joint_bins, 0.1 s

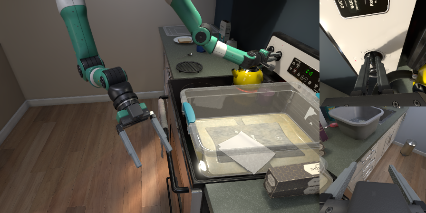R joints 0 12 98 0 -53 0, 535 -200 1112, 84 0 -54, 0 -100 0, 80. L joints 41 29 41 85 48 10, 295 695 1088, 0 99 -16, -13 -15 -98, 13. Torso joints 567. Base. Camera 875 -386 1522, -70 44 -56, 54 84 -3

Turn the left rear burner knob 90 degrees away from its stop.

128 128 128 128 128 128 255 128 128 128 128 128 128 0 128 128 128 128
